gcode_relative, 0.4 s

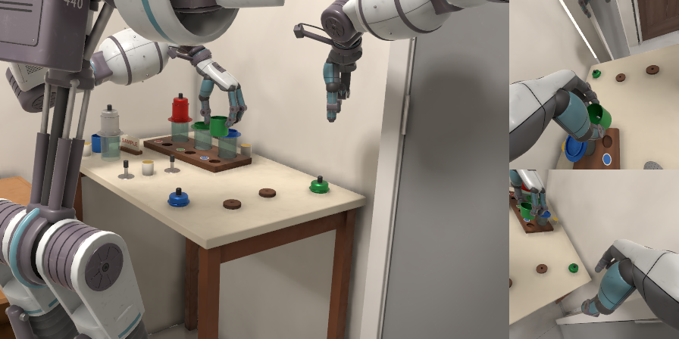R 585 -214 264, -1 0 -100, 96 29 -1, 50, tips 21 10 153, 21 106 155, 9 54 93. L 698 181 159, -1 0 -100, -21 98 0, 45, tips 22 -21 154, 34 -87 155, 9 -87 154. Base. Camera -803 -813 581, 82 48 -30, 51 -86 4

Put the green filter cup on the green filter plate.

T1 G91 G1 X0.0 Y0.0 Z0.0 A0.0 B0.0 C0.0 S50.3
T2 G91 G1 X61.9 Y71.0 Z20.3 A0.0 B-0.1 C8.5 S30.3
